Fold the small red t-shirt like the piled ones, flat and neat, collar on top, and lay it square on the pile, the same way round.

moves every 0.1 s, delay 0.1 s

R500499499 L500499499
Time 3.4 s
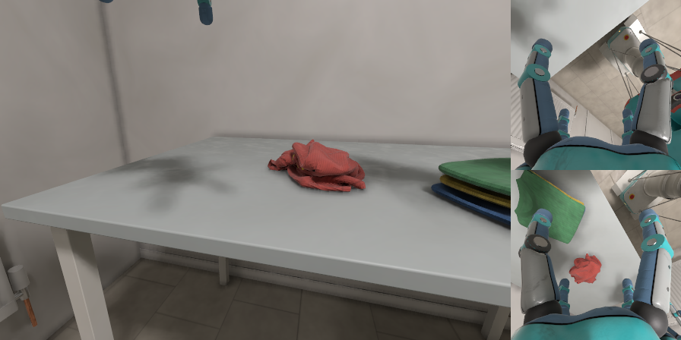C517 R574461302500600500401500511126t500427623i572500623m500572623r428500623e616423246 L483476310500600500599500489126t500573623i573500623m500427623r427500623e413435294 E506516

R500497499 L500497499
R500493499e502499502 L500493499e500499502
R499488498e503496503 L500488498e500497503
R499484498e503491502 L500484498e500493502
R500481498e502487502 L500481499e501488501
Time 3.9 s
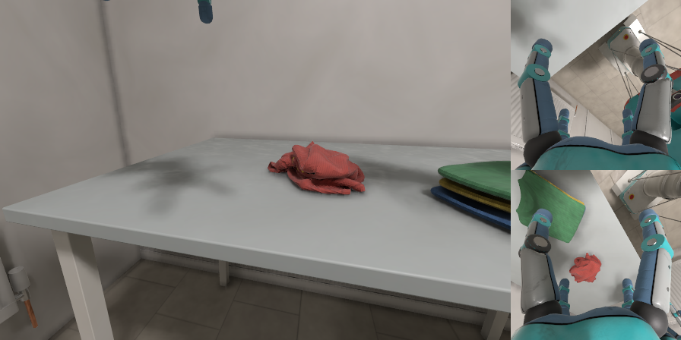C517 R574461302500600500401500511126t500427623i572500623m500572623r428500623e616424247 L483475310500600500599500489126t500573623i573500623m500427623r427500623e414436295 E506516

R500476499e501484502 L500476499e501485501
R500473499e500482503 L500473499e502483500
R499474499e499482502 L500474499e501482500
R499477499e500482501 L500477499501500500500e501483500
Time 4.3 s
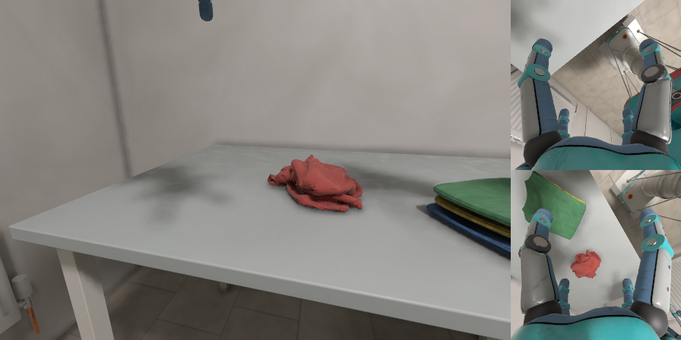C517 R574460302500600500401500511126t500427623i572500623m500572623r428500623e617426248 L483474310500600500599500489126t500573623i573500623m500427623r427500623e414439295 E506516

R500479499e500482501 L500479499e500483500
R500479500e501482501 L500478499e500482500
R500476499e500481501 L500476499e501481500
R500477499e500481501 L500477499e501481500
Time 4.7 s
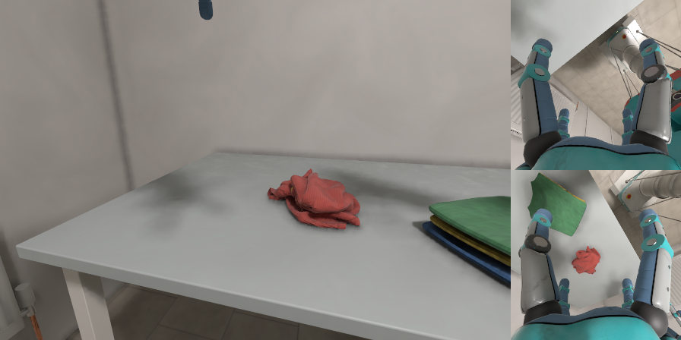C517 R574460303500600500401500511126t500427623i572500623m500572623r428500623e617428249 L483474310500600500599500489126t500573623i573500623m500427623r427500623e415440295 E506516

R500478499e500481501 L499478499e501481500
R500477499e500481501 L500477500e501481500
R499478499e500481501 L500478499e501482500
R499479499e500482501 L500478499e501482500
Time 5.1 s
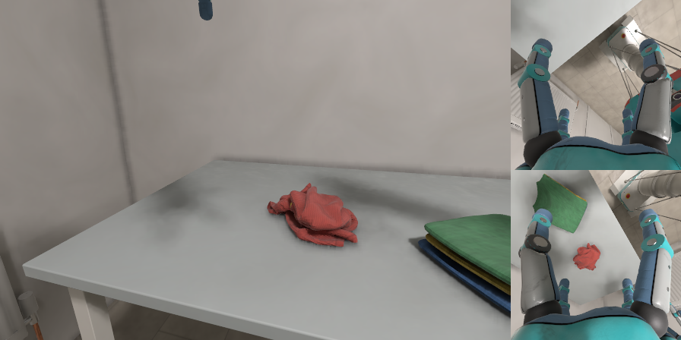C517 R574460303500600500401500511126t500427623i572500623m500572623r428500623e617429249 L483474311500600500599500489126t500573623i573500623m500427623r427500623e415441295 E506516

R500479499e500482501 L500479499e500482500
R500480499e501483501 L500480499e500483500
R500479499e501483501 L500479499e500483501
R500478499e500482502 L500479499e501482501
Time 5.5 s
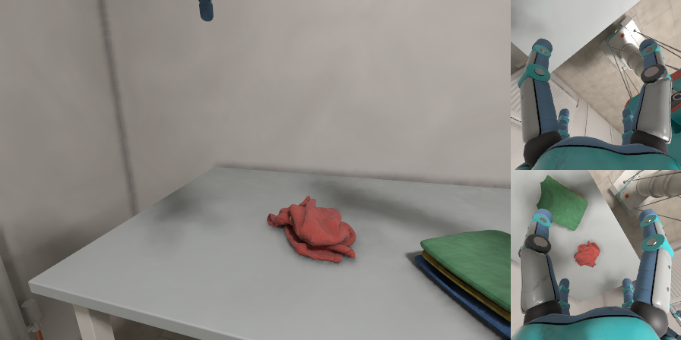C517 R574460303500600500401500511126t500427623i572500623m500572623r428500623e617430250 L483475311500600500599500489126t500573623i573500623m500427623r427500623e415443295 E506516

R500478499e500482501 L500479499e500482500
R500480499e500483502 L500479499e501483500
R500480499e501484502 L500480499e500483501
R500479499e501482502 L500479499e500482501
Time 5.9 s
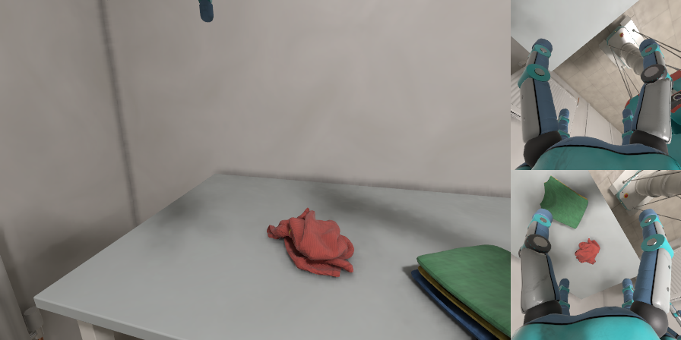C517 R574460303500600500401500511126t500427623i572500623m500572623r428500623e617431250 L483475311500600500599500489126t500573623i573500623m500427623r427500623e416444296 E506516

R500478499e500482502 L500477499e501482501
R499479499e500483502 L500478499499500500500e501483501
R499480499e501485503 L499481499e500485502
R500483499e502485503 L499484499e499485502
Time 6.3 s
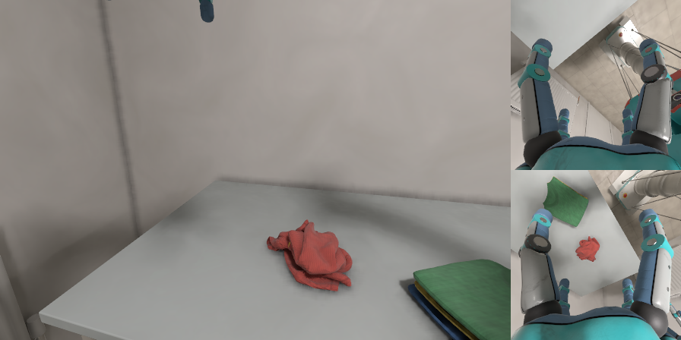C517 R574461303500600500401500511126t500427623i572500623m500572623r428500623e617431251 L483475311500600500599500489126t500573623i573500623m500427623r427500623e416444296 E506516

R500487499e503488502 L500487499e499488502
R500493499e502495502 L500492499e500495502
Re501501502 Le501501501
R500498499
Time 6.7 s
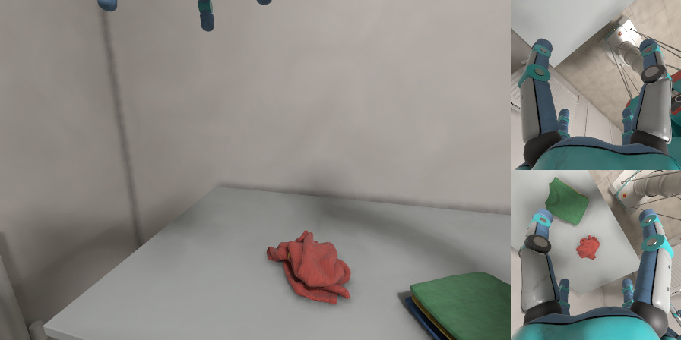C517 R574463303500600501401500511126t500427623i572500623m500572623r428500623e618435252 L483477311500600499599500489126t500573623i573500623m500427623r427500623e416447297 E506516

hold
hold
hold
E495505
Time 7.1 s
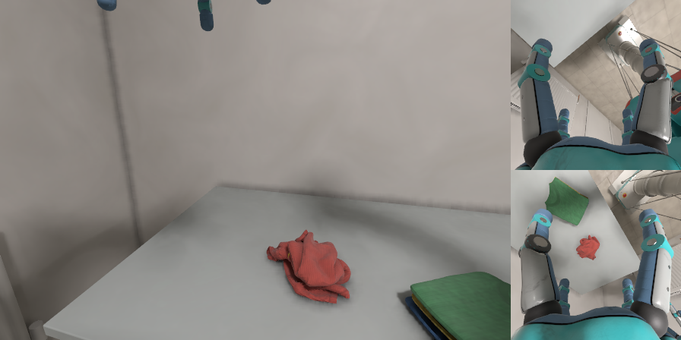C517 R574462303500600501401500511126t500427623i572500623m500572623r428500623e618435253 L483477311500600499599500489126t500573623i573500623m500427623r427500623e416448297 E506516

E474524
E443552
E416577
E405587
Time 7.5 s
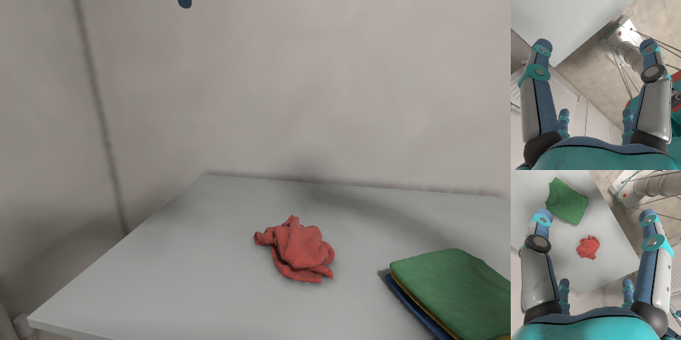C522 R567460310500600501400500502126t500427623i572500623m500572623r428500623e615433263 L475475309500600499600500499126t500573623i573500623m500427623r427500623e410446289 E501521

E416577
E445551
hold
hold
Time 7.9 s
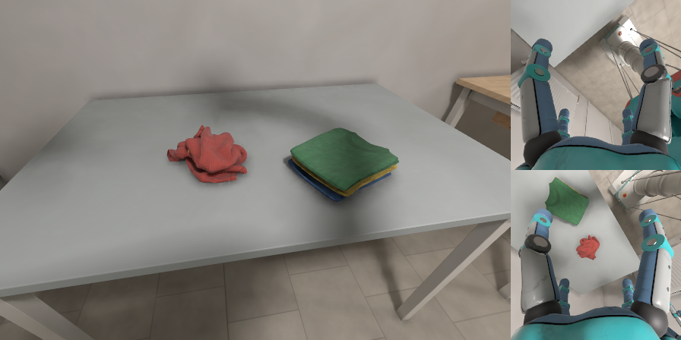C539 R536453329500600501405500469126t500427623i572500623m500572623r428500623e596426301 L449468298500600499595500532126t500573623i573500623m500427623r427500623e394438257 E481539

hold
hold
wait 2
B500500501
B500500507
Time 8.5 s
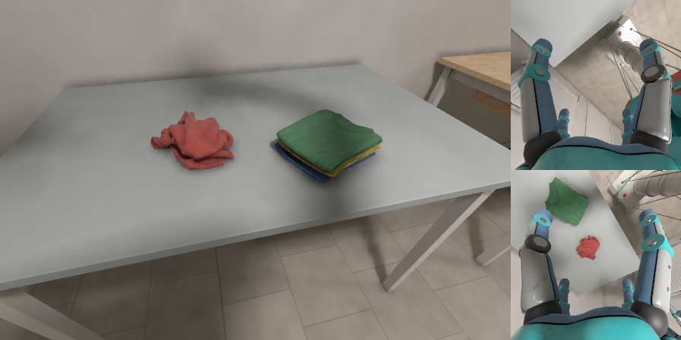C543 R529452331500600501407500463126t500427623i572500623m500572623r428500623e592425307 L445467295500600499593500537126t500573623i573500623m500427623r427500623e393437251 E478542

B500500519
R500499499500499500500 B500500534
R499498498 B500501546
B500503555
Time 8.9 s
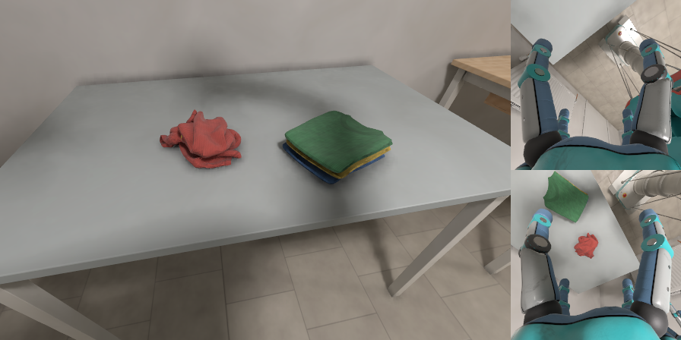C543 R529452331500600500407500462126t500427623i572500623m500572623r428500623e591425307 L445467295500600499593500538126t500573623i573500623m500427623r427500623e393437251 E478542

L499499500 B500504564
R499499501 B500506571
R499499500 L499499499 B500508574
B500511573
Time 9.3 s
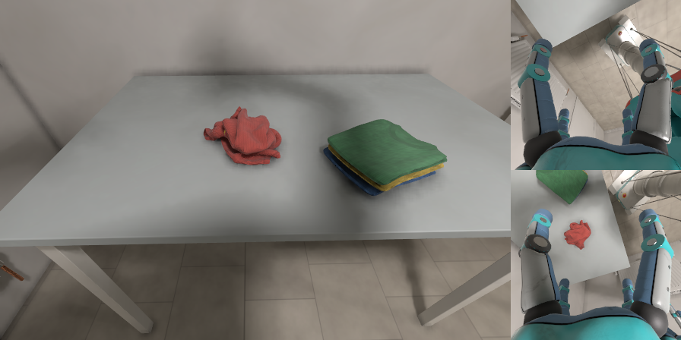C543 R529452331500600500407500462126t500427623i572500623m500572623r428500623e589425310 L445466295500600500593500538126t500573623i573500623m500427623r427500623e392437248 E478542

B500513571
B501516567
B502518562
B503520550
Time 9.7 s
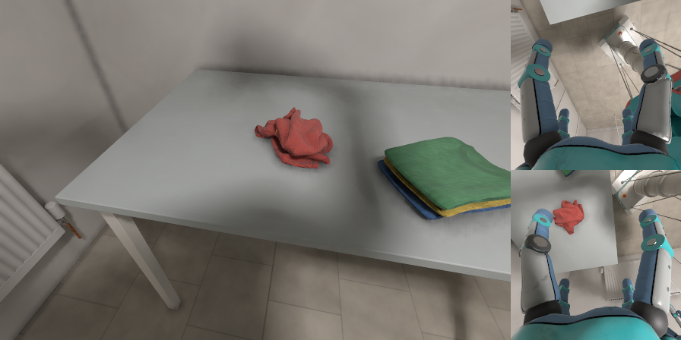C543 R529452331500600501407500462126t500427623i572500623m500572623r428500623e591425308 L445466295500600500593500537126t500573623i573500623m500427623r427500623e392437251 E478542

B503522535
B503524521
B502525509
R502498497 L502498498 B506526501
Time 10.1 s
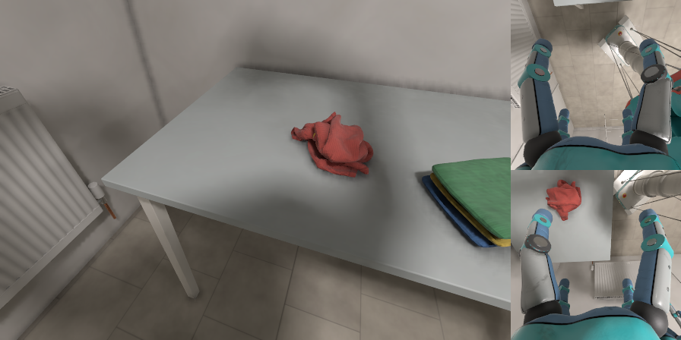C543 R529452332500600500407500462126t500427623i572500623m500572623r428500623e591425307 L445467295501600499593500537126t500573623i573500623m500427623r427500623e393437251 E478542

B516526499
B530526489
B542525481
R499502507 B552523479
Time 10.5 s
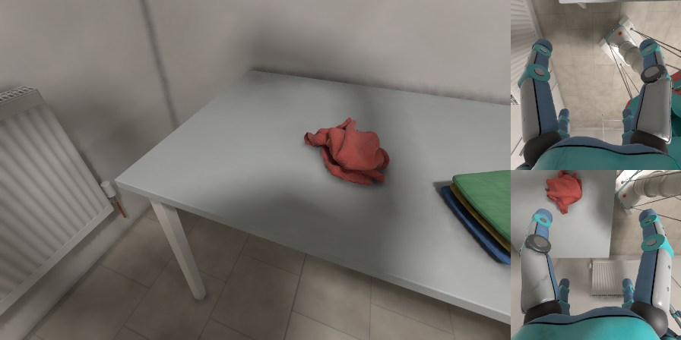C542 R529452331500600501407500462126t500427623i572500623m500572623r428500623e591425309 L445466295500600500593500538126t500573623i573500623m500427623r427500623e392437253 E478542

R501500502 L501499503 B558522478
B561521478
B561520478
B556519478
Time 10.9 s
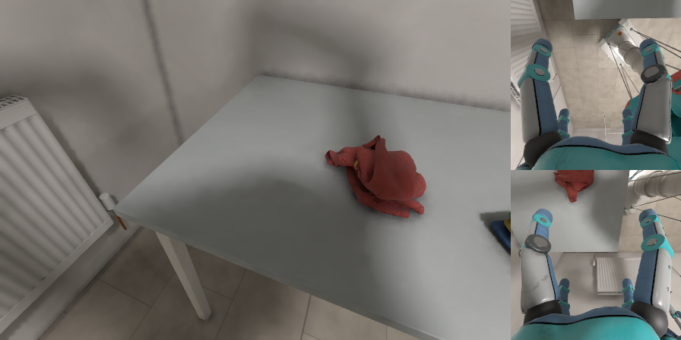C543 R529452331500600500407500462126t500427623i572500623m500572623r428500623e592425308 L445466295500600499593500538126t500573623i573500623m500427623r427500623e393437251 E478542

B548519477
B538518477
B526518477
B512518475
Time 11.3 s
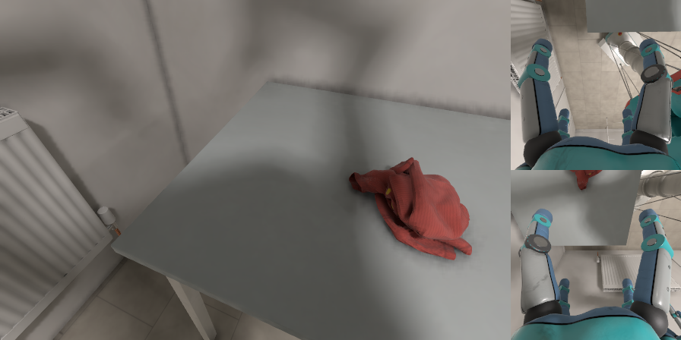C543 R529452331500600500407500462126t500427623i572500623m500572623r428500623e592425306 L445467295500600499593500538126t500573623i573500623m500427623r427500623e393437250 E478542

B504518469
B501516474
B501515473
B500514462
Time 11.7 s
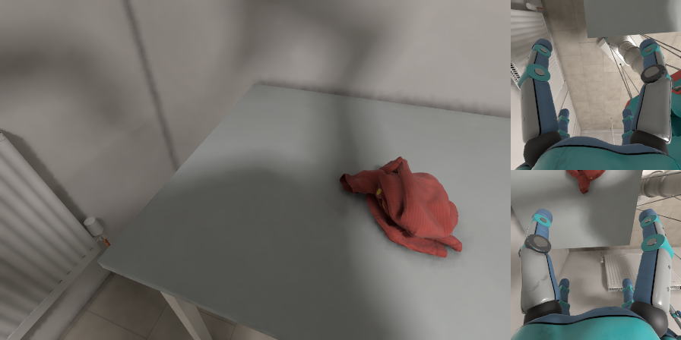C543 R529452331500600501407500462126t500427623i572500623m500572623r428500623e591425308 L445466295500600500593500537126t500573623i573500623m500427623r427500623e392437251 E478542

R501500501 L500500501 B500513451
R503499500500501500500 B501512445
B501510439
R499499500 B501508431
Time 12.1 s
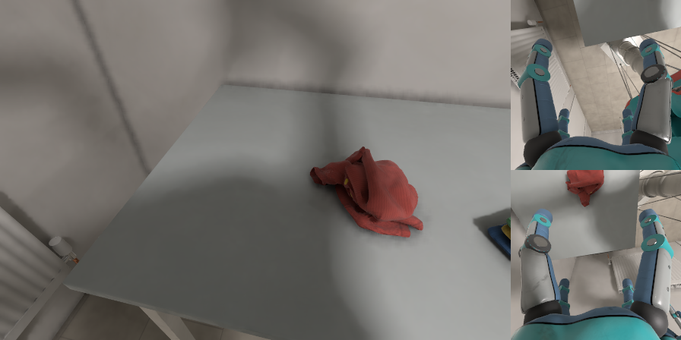C543 R530452331500600501407500463126t500427623i572500623m500572623r428500623e591425308 L445466295500600500593500537126t500573623i573500623m500427623r427500623e393437252 E478542

R501499500 L501499500 B501506426
B502503424
B502501424
B503498424
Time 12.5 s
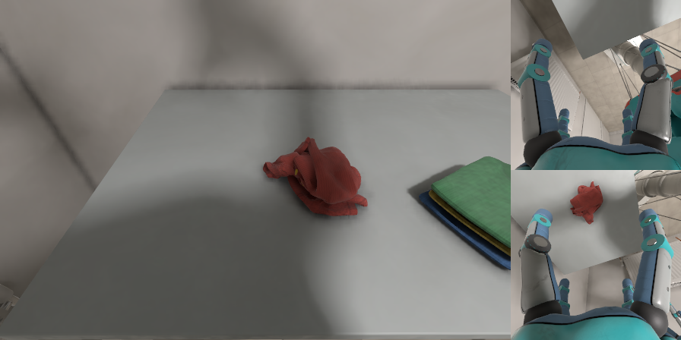C543 R530452331500600500407500463126t500427623i572500623m500572623r428500623e592425308 L446466295500600500593500537126t500573623i573500623m500427623r427500623e393437252 E478542

B503496426
B503494430
B502492437
L500499500 B502489446
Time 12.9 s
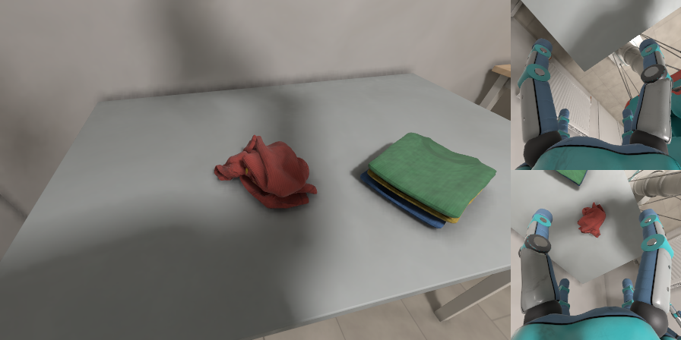C543 R530452331500600500407500463126t500427623i572500623m500572623r428500623e592425308 L446466295500600499593500538126t500573623i573500623m500427623r427500623e393437252 E478542

B501487456
B500485468
B500484478
B500483486
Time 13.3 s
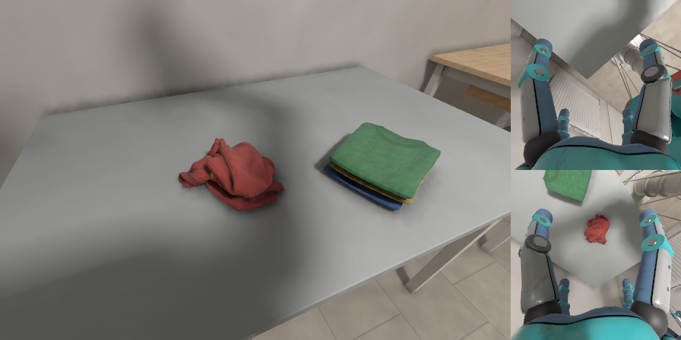C543 R530452331500600500407500463126t500427623i572500623m500572623r428500623e592425307 L446466295500600499593500538126t500573623i573500623m500427623r427500623e393437253 E478542

R500498498 L500498497
hold
hold
hold
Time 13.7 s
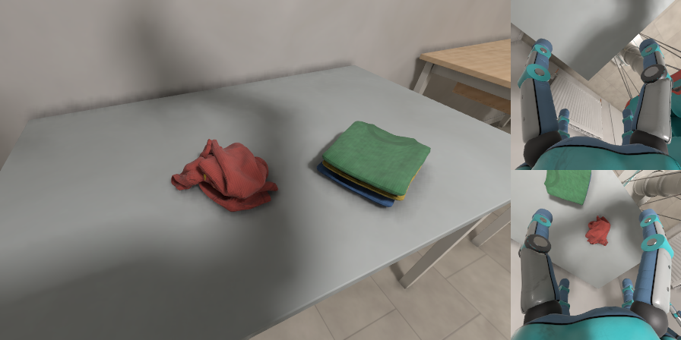C543 R530452331500600500407500463126t500427623i572500623m500572623r428500623e592425308 L445466295500600500593500537126t500573623i573500623m500427623r427500623e393437251 E478542

hold
Li501500499r499500499 B500500500
Li507500497r493500497
Li514500493r486500493
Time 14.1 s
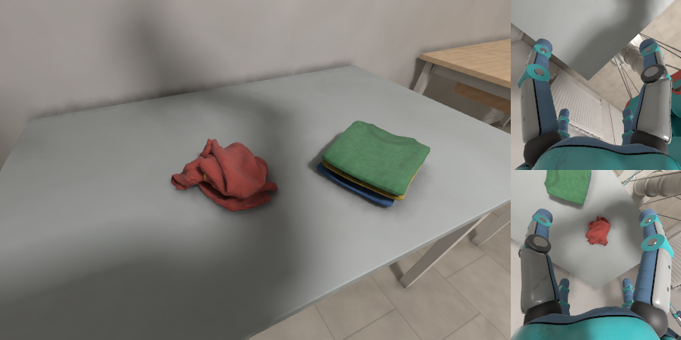C543 R529452332500600500407500463126t500427623i572500623m500572623r428500623e592425307 L445466295500600499593500538126t500573623i573500623m500427623r427500623e393437251 E478542

Li516500491r484500491
Li516500489r484500489
hold
Li507500494r493500494
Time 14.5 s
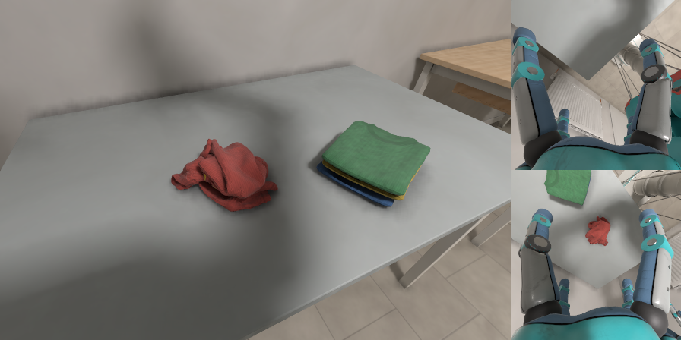C543 R530452332500600500407500463126t500427623i572500623m500572623r428500623e592425307 L445466295500600499593500537126t500573623i589500614m500427623r411500614e393437251 E478542

hold
hold
Ri502500499r498500499
Ri508500496r492500496
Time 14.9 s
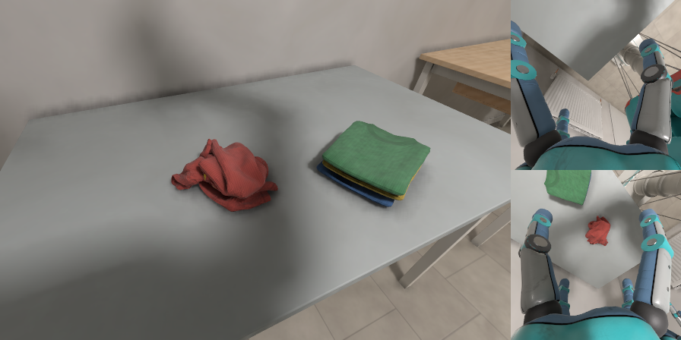C543 R530452332500600500407500463126t500427623i572500623m500572623r428500623e592425307 L445466295500600499593500538126t500573623i595500609m500427623r404500609e393437251 E478542

Ri516500491r484500491
Ri516500491r484500491
Ri515500490r485500490
Ri511500492r489500492
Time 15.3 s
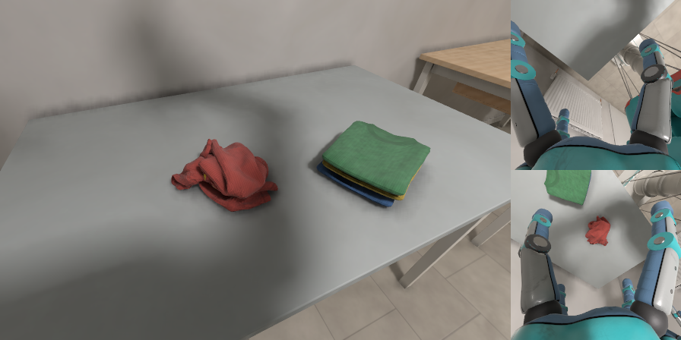C543 R529452332500600500407500463126t500427623i583500618m500572623r417500618e592425307 L445466295500600499593500538126t500573623i596500608m500427623r404500608e393437251 E478542

hold
hold
hold
R500500499 L500500499
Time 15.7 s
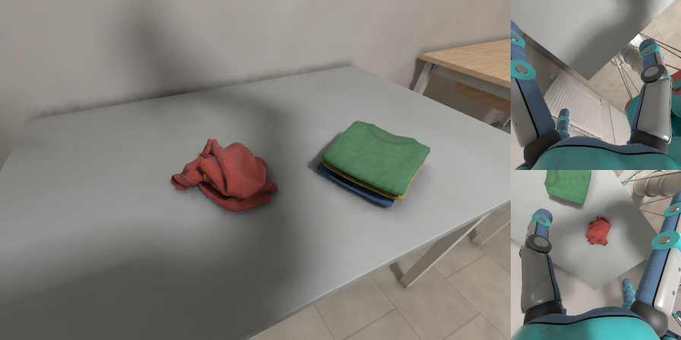C543 R529452332500600500407500463126t500427623i596500608m500572623r404500608e592425307 L445466295500600499593500538126t500573623i596500608m500427623r404500608e393437251 E478542

R500506499e499511503 L500506499e500510502
R501514499e499522505 L501514499e500521503
R501521499e499528505 L501520499e500526503
R500525499e500529505 L500524500e499528502
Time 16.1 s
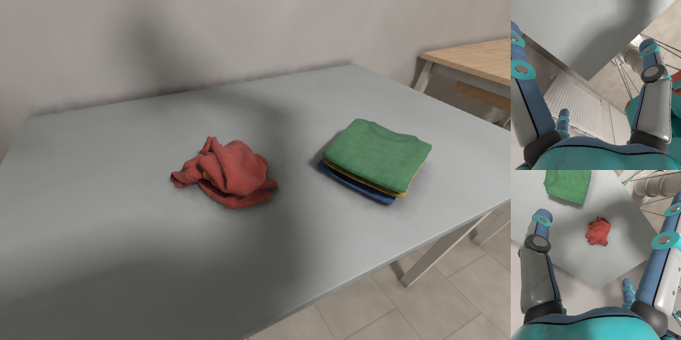C543 R530453332500600501407500463126t500427623i597500608m500572623r403500608e592426309 L445467295500600500593500537126t500573623i596500608m500427623r404500608e393439252 E478542

R500524499e500528504 L500524499e499527502
R500521499e499526503 L500522498e499526502
R500520499e499525503 L500520499e499525502
R500519499e499524503 L501519499e500523502
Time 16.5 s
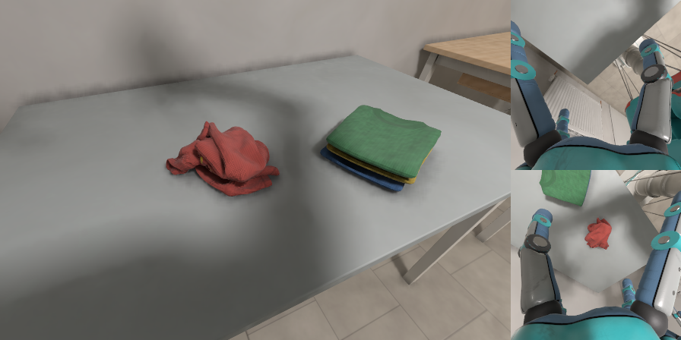C543 R530454332500600501407500463126t500427623i597500608m500572623r403500608e592430310 L445468295500600499593500537126t500573623i596500608m500427623r404500608e392442253 E478542

R500518499e499523503 L501518499e500521502
R501517498e499522503 L500517499e500521501
R501517498e499523503 L500517499e500522502
R501515499e498522503 L501515499e501521502
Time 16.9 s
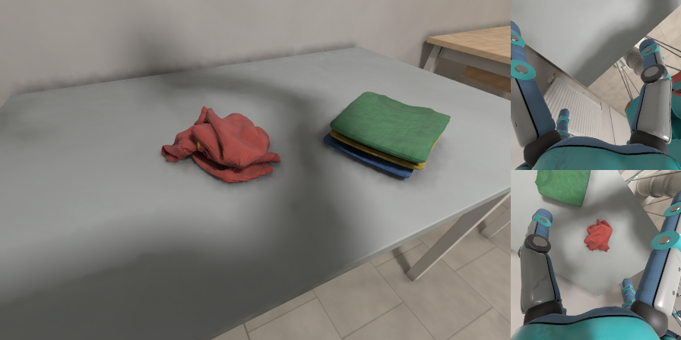C543 R529454332500600501407500463126t500427623i597500608m500572623r403500608e591432311 L445468295500600499593500538126t500573623i596500608m500427623r404500608e392443254 E478542

R500509499e497518502 L501509499e502515502
Re497509501 Le501507501
hold
hold
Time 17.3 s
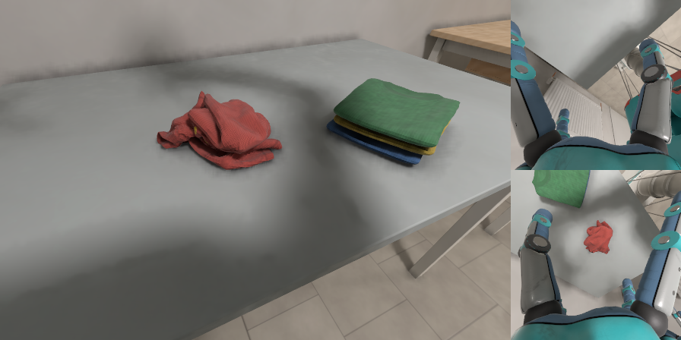C543 R530452331500600501407500463126t500427623i597500608m500572623r403500608e590431312 L445466295500600499593500537126t500573623i596500608m500427623r404500608e393441254 E478542

hold
hold
Li499500501r501500501
Li494500505r506500505
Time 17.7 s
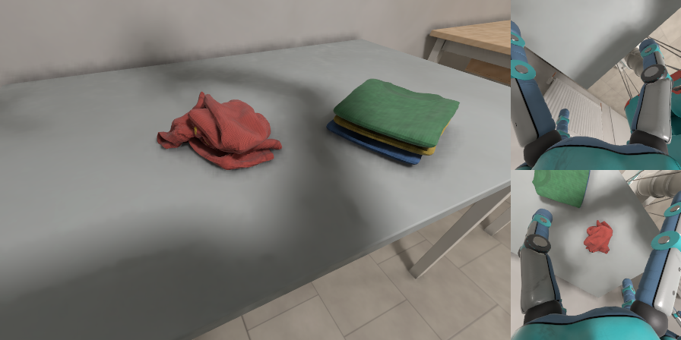C543 R530452331500600501407500463126t500427623i597500608m500572623r403500608e590431312 L445466295500600499593500537126t500573623i596500608m500427623r404500608e393441254 E478542

Li486500510r514500510
Li481500512r520500512
Li482500510r518500510
hold
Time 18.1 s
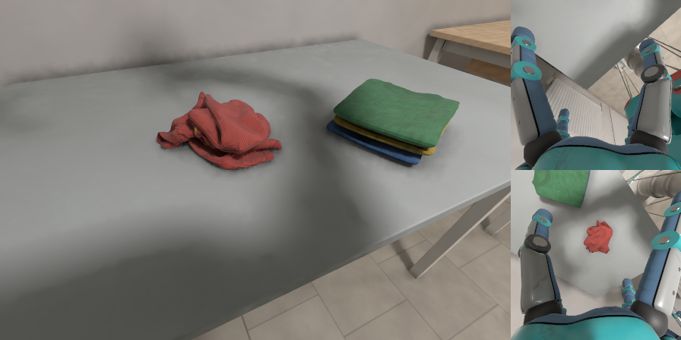C543 R530452331500600501407500463126t500427623i597500608m500572623r403500608e590431312 L445466295500600499593500537126t500573623i587500615m500427623r413500615e393441254 E478542

hold
hold
hold
L502507504501494499500t500492500i491500500m500508500r509500500e498499498
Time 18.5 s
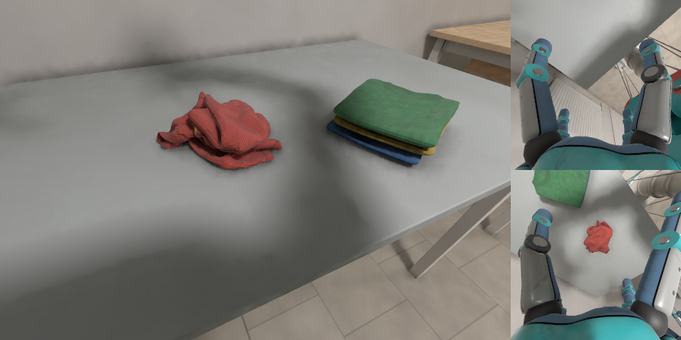C543 R530452331500600501407500463126t500427623i597500608m500572623r403500608e590431312 L445466295500600499593500537126t500573623i573500623m500427623r427500623e393441254 E478542

L504516509502488498500t500488500i487500500m500512500r513500500e497498497
L504520511502485497500t500489500i488500500m500511500r512500500e497498497
L504520512502485497500t500492500i489500500m500511500r511500500e499497498
L504519512502485497500t500494500i488500500m500511500r512500500e499502500
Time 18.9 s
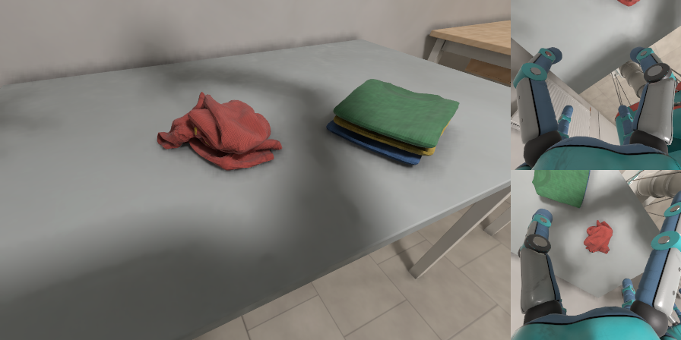C543 R530452331500600501407500463126t500427623i597500608m500572623r403500608e590431312 L447473299504600502585496553108t500560624i560500623m500439623r440500623e392441253 E478542

L504519512502485497500t500495500i488500500m500511500r512500500e500507503
L504520511502485498500t500495500i488500500m500511500r512500500
L504520511502485498500t500493500i488500500m500511500r512500500
L505520511502485497500t500492500i488500500m500511500r512500500
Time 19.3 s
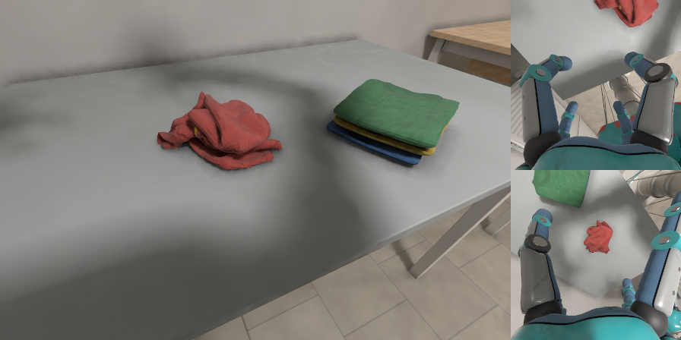C543 R530452331500600501407500463126t500427623i597500608m500572623r403500608e590431312 L449482305506600506570492571087t500553624i546500623m500453624r454500623e392442254 E478542

L505519512502485497500t500491500i495500500m500511500r505500500
L504519512503485497500t500491500i495500500m500505500r505500500
L504519511503485497500t500491500i496500500m500505500r504500500
L505519511502485497500t500498499i494500499m500506499r506500499
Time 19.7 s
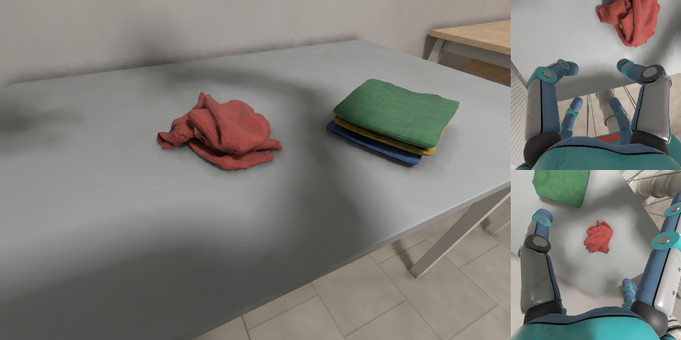C543 R530452331500600501407500463126t500427623i597500608m500572623r403500608e590431312 L450491311509599511552486584066t500542624i537500623m500463624r463500623e393447256 E478542

L505519512502485498500t500488497i480500494m500521494r520500494
L505520512502485498500t500497499i497500499m500503499r503500499
L504519511502486497500t500488498i488500497m500511497r512500497
L504519511502486497500t500501502i510500503m500490503r490500503
